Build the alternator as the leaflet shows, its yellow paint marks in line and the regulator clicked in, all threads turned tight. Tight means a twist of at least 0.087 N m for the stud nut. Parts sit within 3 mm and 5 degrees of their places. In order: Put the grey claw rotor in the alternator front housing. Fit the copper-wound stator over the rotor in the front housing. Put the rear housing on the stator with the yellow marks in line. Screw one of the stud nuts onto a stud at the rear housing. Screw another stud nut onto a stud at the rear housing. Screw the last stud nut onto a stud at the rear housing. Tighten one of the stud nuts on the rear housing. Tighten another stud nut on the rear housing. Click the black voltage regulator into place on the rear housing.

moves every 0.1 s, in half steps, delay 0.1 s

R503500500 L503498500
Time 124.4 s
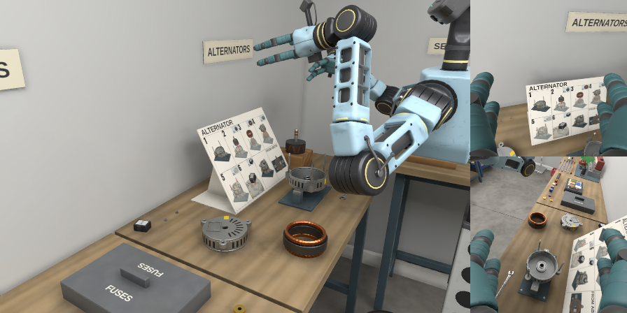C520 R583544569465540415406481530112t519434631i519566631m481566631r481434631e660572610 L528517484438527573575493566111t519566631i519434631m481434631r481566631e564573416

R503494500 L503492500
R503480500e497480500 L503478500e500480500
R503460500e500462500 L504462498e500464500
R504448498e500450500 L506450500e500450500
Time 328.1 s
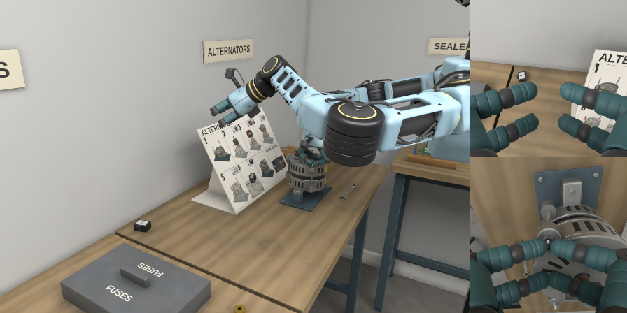C520 R566610522510599514420500560005t519490609i519511609m481508608r481493608e622559560 L487562484429561534543500590018t519517609i519483609m481482609r481517608e551545395

R504472501501498501500t500498500i500502500m500502500r500497500e495472506
R500448506500492500500t500498500i500501500m500504501r500495501e493450510
R494430516499480501500t500501500e493440513
R476428538496450502500e498438517
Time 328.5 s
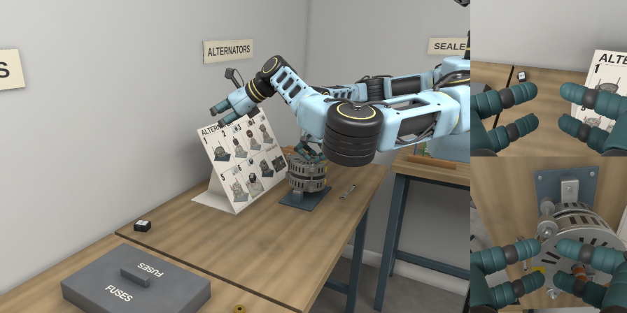C520 R566605523510599514418500557013t519486609i519515609m481512608r481488608e622555561 L487562484429561534543500590018t519517609i519483609m481482609r481517608e551545395

R459440560494418500500
R445462577496396502500
R441482585497388503500
R443502583500388503500
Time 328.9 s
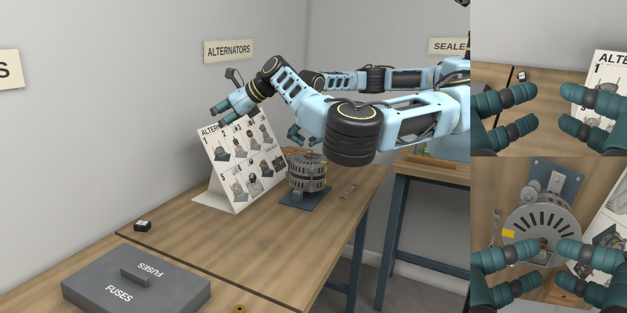C520 R557595534501599514400500506013t519486609i519515609m481514608r481486609e623545565 L487562484429561534543500590018t519517609i519483609m481482609r481517608e551545395

R448516577503394503500
R455526567506408503500
R463532555506424503500
R472530542506442503500
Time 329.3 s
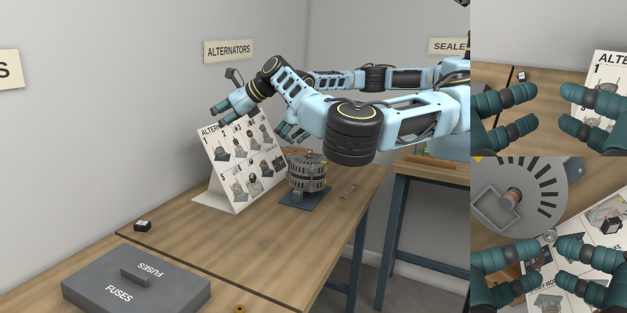C520 R549598545493599514410500456013t519486609i519515609m481514608r481486609e624545567 L487562484429561534543500590018t519517609i519483609m481482609r481517608e551545395

R481524529503460503500
R492514517503476503500
R498506509
hold
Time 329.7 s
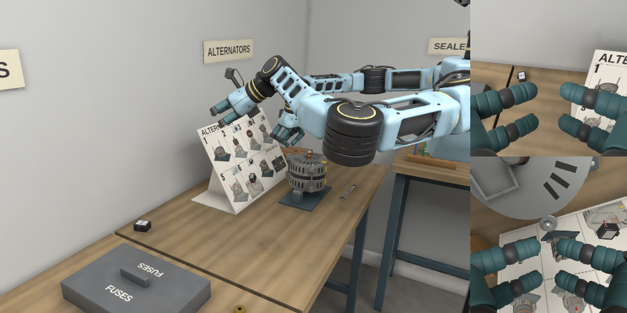C520 R545602550489598514423500436013t519486609i519515609m481514608r481486609e624546567 L487562484429561534543500590018t519517609i519483609m481482609r481517608e551545395

hold
hold
R506508500500506500500
R507516498500510500500
R507526498500514500500
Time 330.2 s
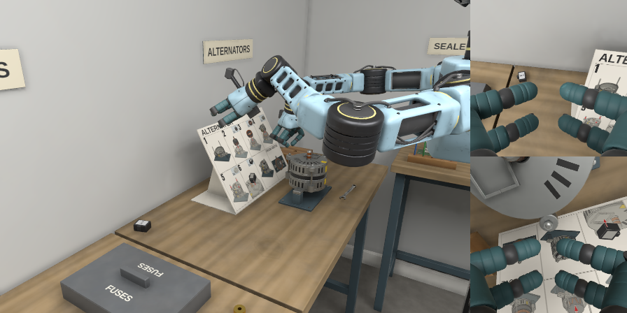C520 R545603550489598514421500438013t519486609i519515609m481514608r481486609e624547567 L487562484429561534543500590018t519517609i519483609m481482609r481517608e551545395

R506528500500516500500
R506528503500518500500
R506524503500518500500
R506520503499514501500
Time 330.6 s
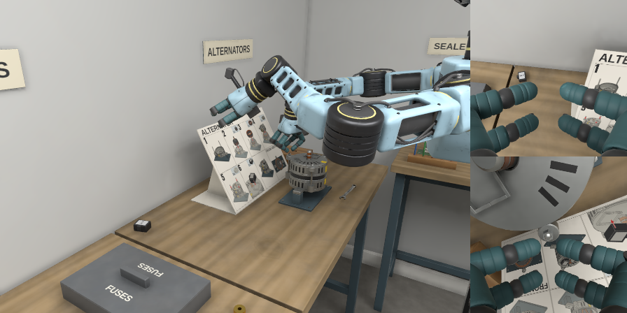C520 R546608550491598515416501445013t519486609i519515609m481514608r481486609e624549566 L487562484429561534543500590018t519517609i519483609m481482609r481517608e551545395

R504514501499510501500t500505500i500495500m500496501r500505500
R504508501
R504504501500504500500t500505500i500495500m500495500
Rt500505500i500495500m500495500r500505500
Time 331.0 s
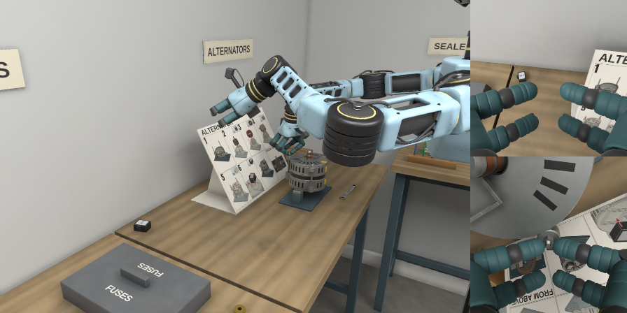C520 R546610550491598515413500450005t519490609i519511609m481511609r481490609e624550566 L487562484429561534543500590018t519517609i519483609m481482609r481517608e551545395

Rt500500499i500495500m500495500r500505500
Rt500499500i500500499m500495500r500505500
R503502500t500504498i500495497m500496497r500503497
Rt500504498i500496497
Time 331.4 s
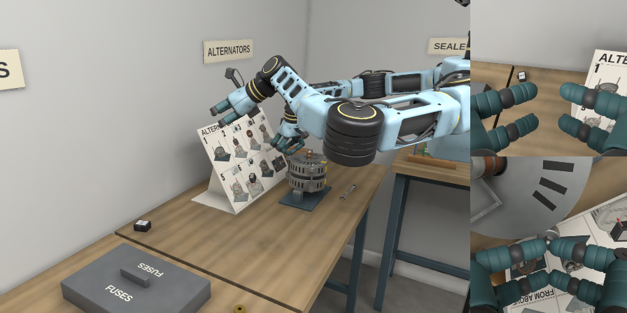C520 R546610550492598515413500451001t519491609i519508609m481506609r481494609e624550565 L487562484429561534543500590018t519517609i519483609m481482609r481517608e551545395

hold
Rt500504498i500495497r500503498
R503502500i500494496m500497497r500504497
Rt500505497m500496497
hold
Ri500492494m500495496r500505496
hold
Rt500506496i500491494m500494495r500506496
hold
Rt500507495i500490493m500493495r500507495
hold
Rt500508495i500489492m500492494r500508494
hold
R503504500501504501500t500508494i500488490m500491493r500509493
R504504501501512501500
R506504500500520500500t500509493i500487489m500490492r500510492
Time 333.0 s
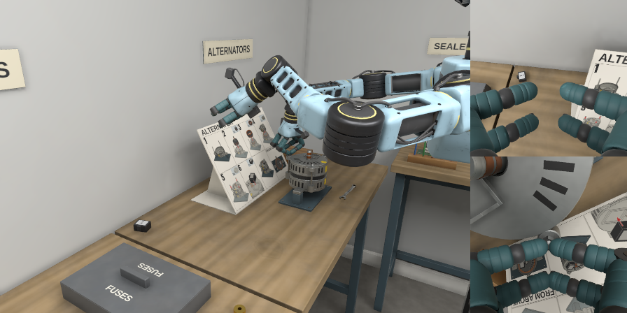C520 R546610550491598516412500453000t519492609i519508609m481505607r481495607e624550565 L487562484429561534543500590018t519517609i519483609m481482609r481517608e551545395

R506504500500524500500
R506504500500526500500t500510493i500486488m500489491r500511491
R507504501500526500500
R507504501500526500500t500510492i500485487m500488490r500512490
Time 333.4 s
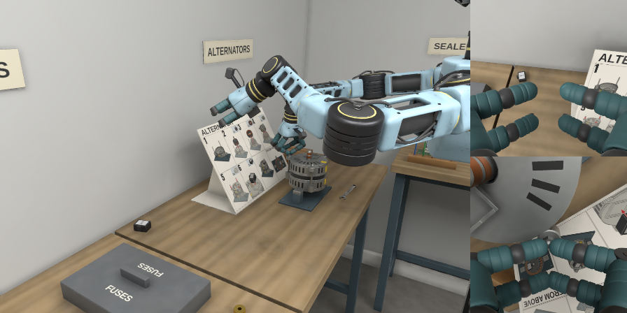C520 R547610551494598516407500464000t519492609i519508609m481505607r481495607e623551565 L487562484429561534543500590018t519517609i519483609m481482609r481517608e551545395

R506504500501524501500
R506504500501522501500t500511491i500484486m500487489r500512489
R506504500501522501500
R506504500500522500500t500512490i500483484m500486487r500513488
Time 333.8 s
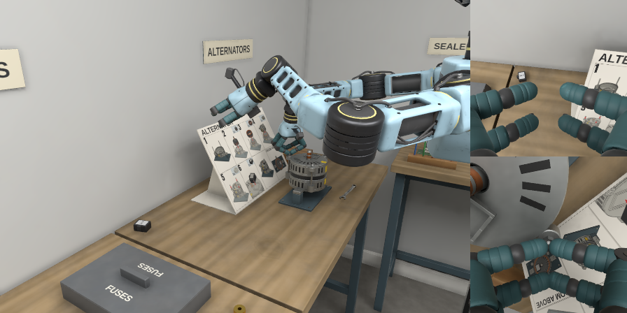C520 R547610551496598517403500478000t519492609i519508609m481505607r481495607e623551564 L487562484429561534543500590018t519517609i519483609m481482609r481517608e551545395

R506504500500520500500
R506504500500520500500i500482483r500514487
R506504500501518501500t500513489m500485486
R506504500501518501500i500481482m500485485r500515486
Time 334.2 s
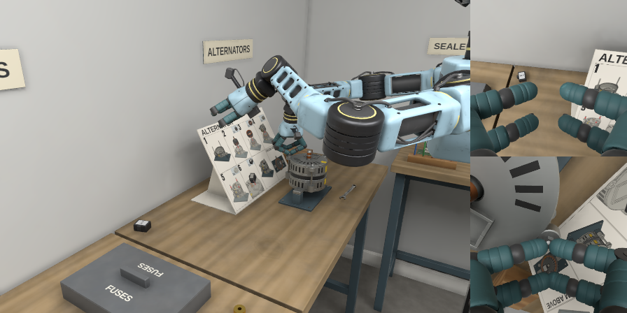C520 R548610551498599517401500489000t519492609i519508609m481505607r481495607e623551564 L487562484429561534543500590018t519517609i519483609m481482609r481517608e551545395

R506504500501516501500
R506504500500516500500t500514488i500480480m500484484r500516485
R506504500500516500500
Rt500514487i500480479m500483483r500516484
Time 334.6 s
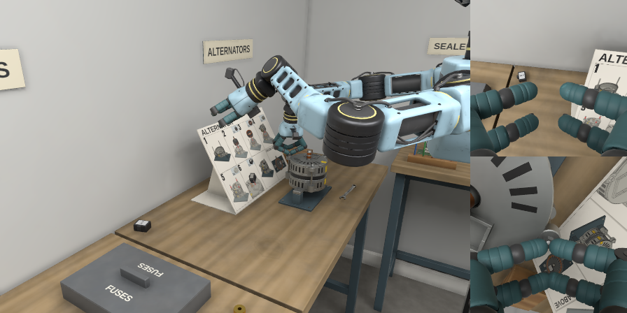C520 R548610551499599517400500497001t519492609i519508609m481505607r481495607e623552563 L487562484429561534543500590018t519517609i519483609m481482609r481517608e551545395

hold
R503504500t500515487i500479478m500483482r500517483
hold
Rt500515486i500478477m500482481r500518482
hold
Rt500516485i500478475m500481480r500518480 Lt500500501i500500501m500500501r500500501
Lt500506508i500495508m500495508r500505508
Lt500520519i500480519m500480519r500520519
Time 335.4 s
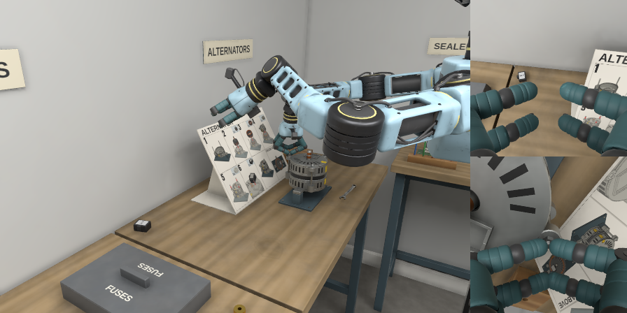C520 R549610551500599517400500499001t519492609i519509609m481505607r481496607e622552563 L487562484429561534543500590019t519517609i519482609m481482609r481518609e551545395

Lt500535521i500463522m500463522r500537522
Lt500540513i500462515m500462515r500538515
Lt500526504i500469505m500469505r500531505
Rm500482480r500517480 Lt500515500
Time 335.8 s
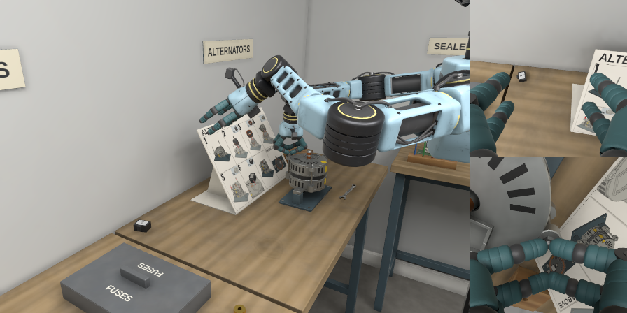C520 R549610551500599517400500499001t519492609i519509609m481505607r481496607e622552563 L487562484429561534543500590102t519561632i519442632m481442632r481558632e551545395

Rm500483480r500516480 Lt500505499
hold
Rt500513489i500481482m500488485r500512486 Li500499500r500501500
R503502500t500505497i500493495m500498496r500502496
Rt500499500i500501500m500505501r500495501
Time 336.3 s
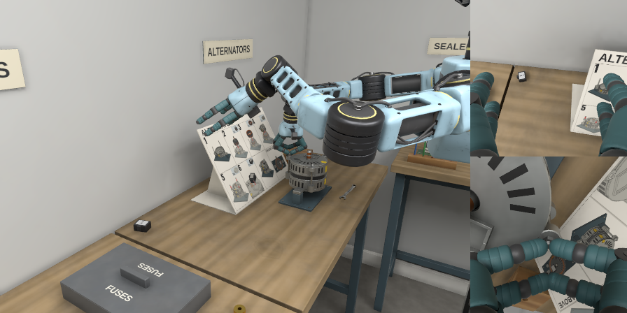C520 R549610551500599517400500499001t519492609i519509609m481505606r481495605e622552563 L487562484429561534543500590111t519566631i519434631m481434631r481566631e551545395

R503500500t500496500i500503500m500508501r500492501
R503496500t500494500i500506500m500509501r500491501 Lt500494500i500506500m500506500r500494500
R503484500500502500500t500490501i500510501m500511502r500489502 Lt500487500i500512500m500512500r500488500
R504468501t500494500i500507500r500492502 Lt500488500i500511500r500489500
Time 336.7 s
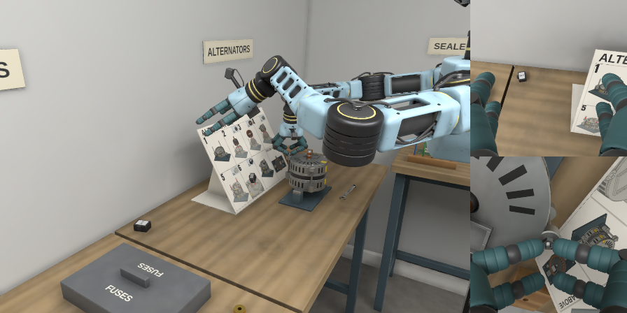C520 R548610551500598517400500500009t519487609i519512609m481513607r481487606e622552563 L487562484429561534543500590108t519562631i519437632m481437632r481563631e551545395

R504440501i500504500r500495502 Lt500488500i500511500m500510500r500489500
R504414501i500501500m500502501e496456504 Lt500488500i500511500m500510500r500489500
R503386500m500500501r500500501 Lt500488500i500511500m500511500r500489500
R503370500 Lt500488500i500510500m500510500r500489500
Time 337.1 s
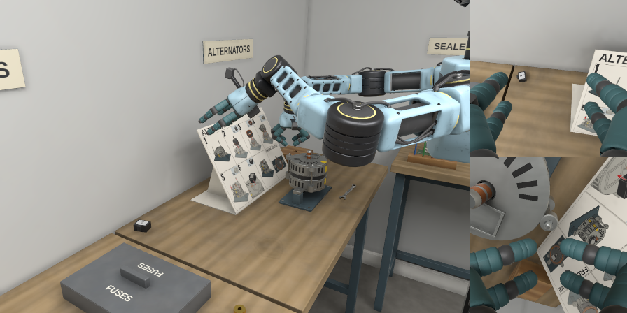C520 R548597551500599517400500501019t519482609i519518609m481519609r481481609e622545564 L487562484429561534543500590074t519544631i519453632m481452632r481547632e551545395

R506370497 Lt500489500i500510500m500510500r500489500
R510384495501500499500m500499500 Lt500495500i500511500m500510500r500489500
R521416486r500501500 Lt500499500i500501500m500500499r500499500
R530448482e510470509 Lt500492499i500510499m500510499r500490499
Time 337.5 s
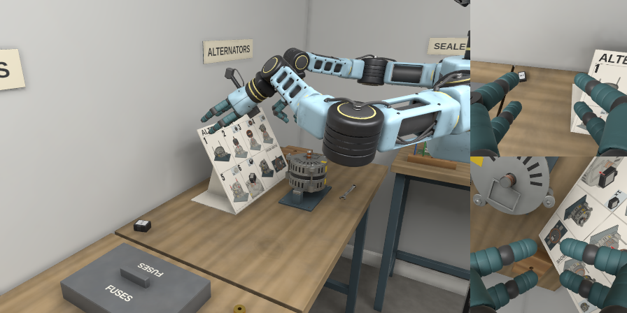C520 R549577550500598518400500501019t519482609i519518609m481518609r481482609e622537564 L487562484429561534543500590055t519535631i519463632m481462632r481537632e551545395

R528478485m500499500e507478510 Lt500498500i500504500m500504500r500496500
R518492492e506488505 Lm500505500
hold
hold
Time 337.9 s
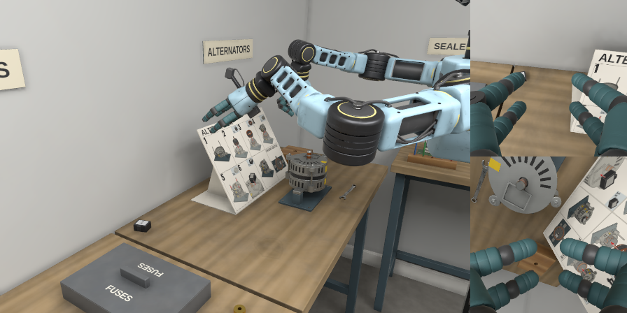C520 R553574548500598518400500501019t519482609i519518609m481518609r481482609e623534566 L487562484429561534543500590049t519532631i519467632m481466631r481533631e551545395

R503498500
hold
hold
hold
L504498501
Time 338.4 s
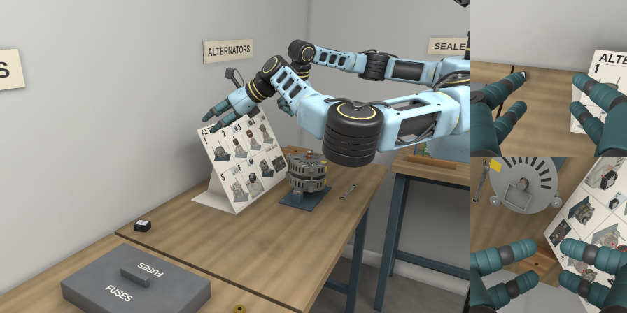C520 R553574548500598518400500501019t519482609i519518609m481517609r481482609e623534565 L487562484429561534543500590049t519533631i519467632m481466631r481533632e551545395

L504498501
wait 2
L515498492
L528498485
L540498474
L545498468
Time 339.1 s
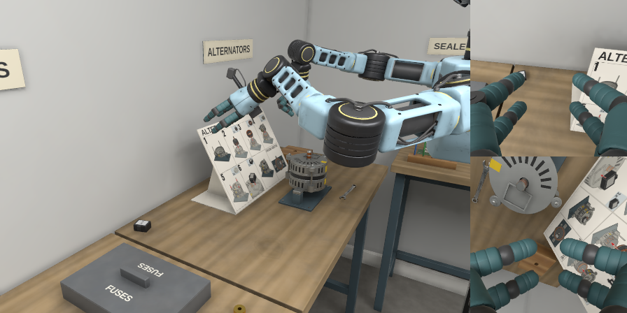C520 R552574548500598518400500501019t519482609i519518609m481517609r481482609e623534565 L490562483429561534543500590049t519533631i519467632m481466631r481533632e553545392

L541498470
L533498479
L521500489
L511500497
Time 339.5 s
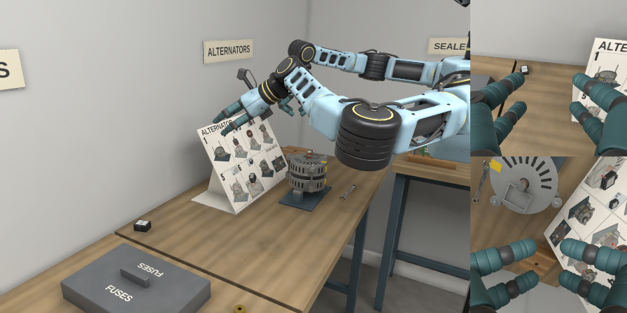C520 R553574548500598518400500501019t519482609i519518609m481517609r481482609e623534565 L496562478428561534543500590049t519533631i519467632m481466631r481533632e555544387

hold
hold
hold
hold
B505501500
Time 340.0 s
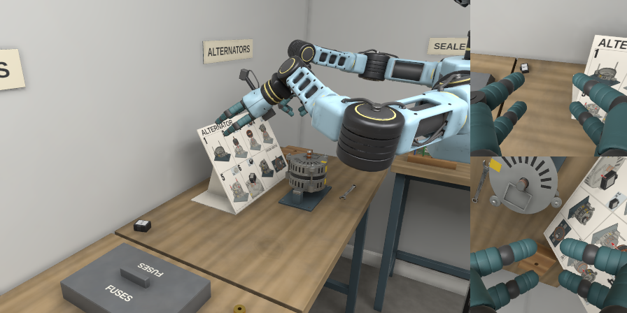C520 R553574548500598518400500501019t519482609i519518609m481517609r481482609e623534565 L496562478429561534543500590049t519533631i519467632m481466631r481533632e556544387

L503498500 B513502500
B522504500
B531506500
B539508500
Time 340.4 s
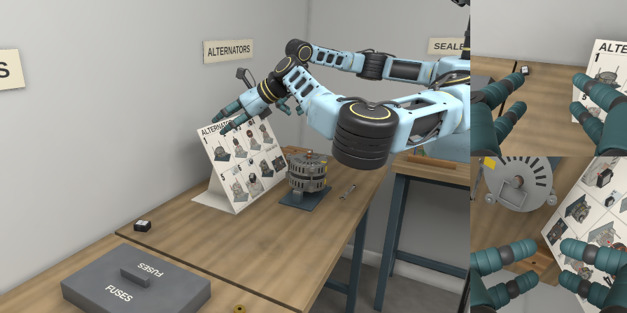C520 R549573549500598518400500501019t519482609i519518609m481517609r481482609e618534567 L493562479428561534543500590049t519533631i519467632m481466631r481533632e551544389

B545509500
B548509499
B551510499
B552510500
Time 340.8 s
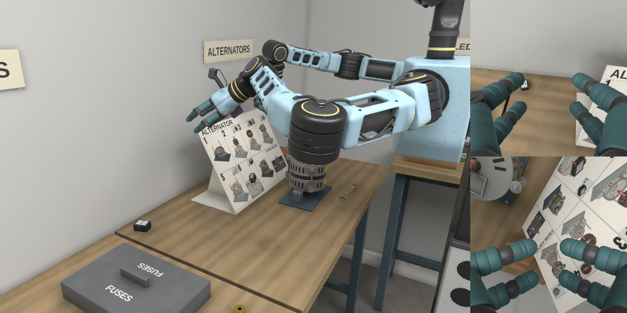C520 R528574558500598518400500501019t519482609i519518609m481517609r481482609e595534576 L471563488429561534543500590049t519533631i519467632m481466631r481533632e528544398

B551510500
B548509500
B544509499
B539508500
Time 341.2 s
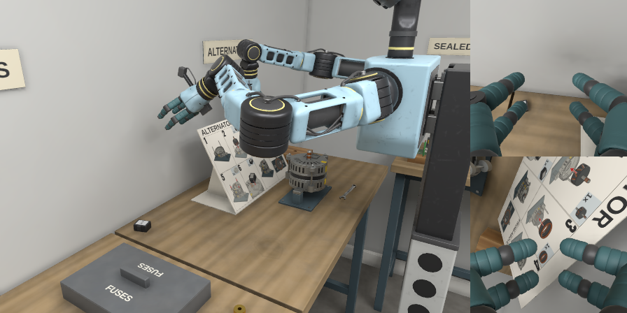C520 R507574566501598518400500501019t519482609i519518609m481517609r481482609e576534584 L451563496429561534543500590049t519533631i519467632m481466631r481533632e508544405

B532506500
B523504500
B514503500
hold
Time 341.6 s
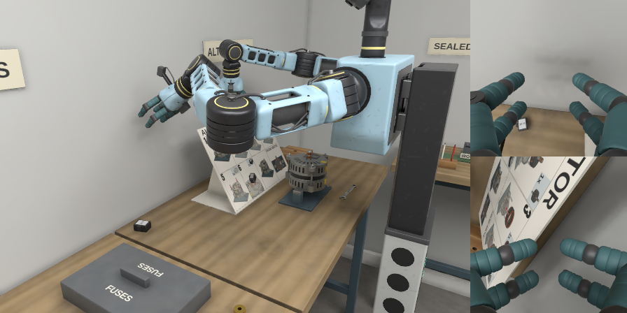C520 R495574571501598518400500501019t519482609i519518609m481517609r481482609e566534588 L439563501429561534543500590049t519533631i519467632m481466631r481533632e498544409

hold
hold
hold
hold
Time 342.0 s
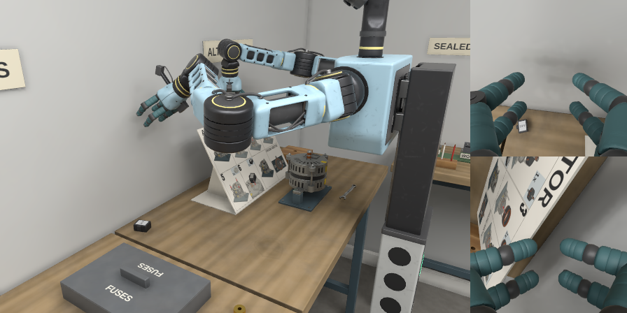C520 R496573570500598518400500501019t519482609i519518609m481517609r481482609e565534588 L439562500429561534543500590049t519533631i519467632m481466631r481533632e498544409

hold
hold
hold
L507498498501498499500
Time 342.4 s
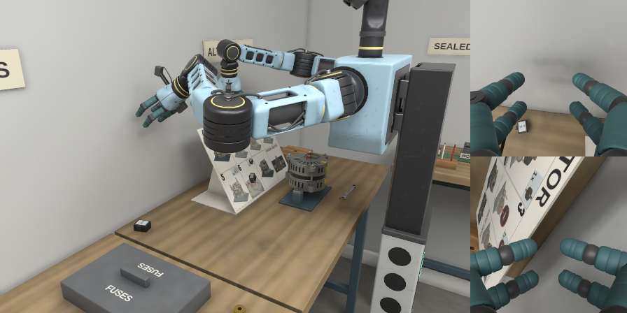C520 R495574571500598518400500501019t519482609i519518609m481517609r481482609e565534588 L438563501429561534543500590049t519533631i519467632m481466631r481533632e498544409

L508506494507492493500
L509516487518482484500
L516530474530466470500
L523542464541450459500
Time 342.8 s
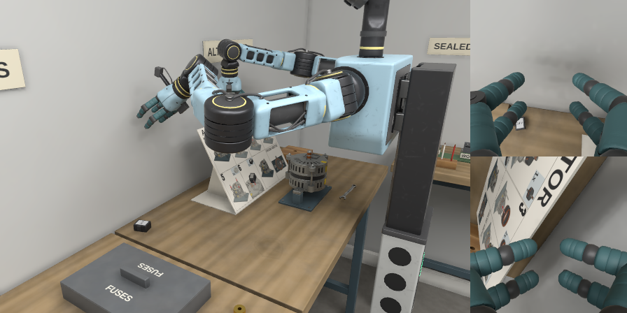C520 R495574571500598518400500501019t519482609i519518609m481517609r481482609e565534588 L439564499430563533537492592049t519533631i519467632m481466631r481533632e499544408

L526554456550436448500
L526560454554426444500
L522566455554418441500
L518568460551412441500
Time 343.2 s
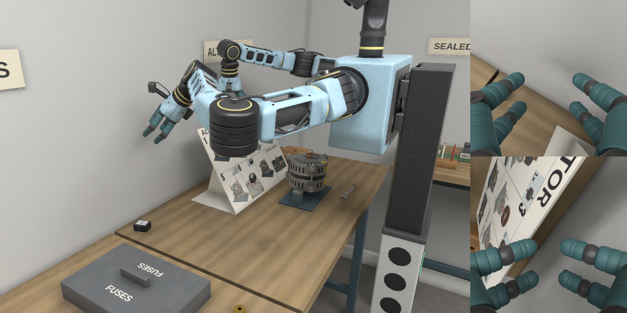C520 R495574570500598518400500501019t519482609i519518609m481517609r481482609e565534588 L443574491439574529495460591049t519533631i519467632m481466631r481533632e502545404

L513570463548408441500
L507570466546404444500
L502570469542402446500
L497568473536400449500
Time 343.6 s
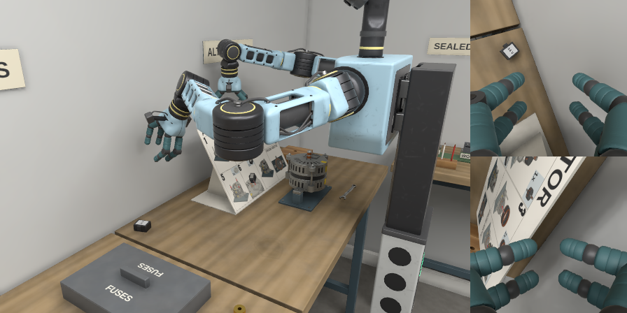C520 R495574571500598518400500501019t519482609i519518609m481517609r481482609e565534588 L445586485453585522436449558049t519533631i519467632m481466631r481533632e502547403

L492570476532396451500
L489570479528394452500e483520528
L482572484524392457500
L478570488519392458500
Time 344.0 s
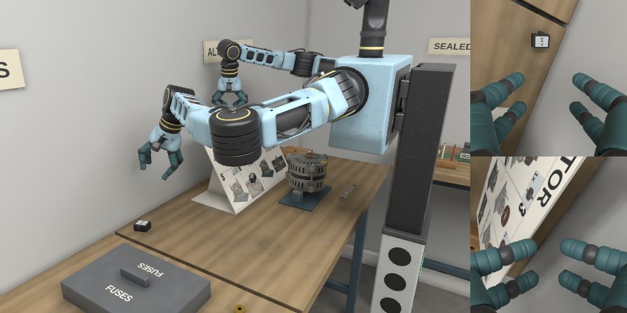C520 R495574571500598518400500501019t519482609i519518609m481517609r481482609e565534588 L444599481468594515405468498049t519533631i519467632m481466631r481533632e500550407

L473572491514390461500
L470572494510388463500
L466570499506392467500
L463566502502398472500
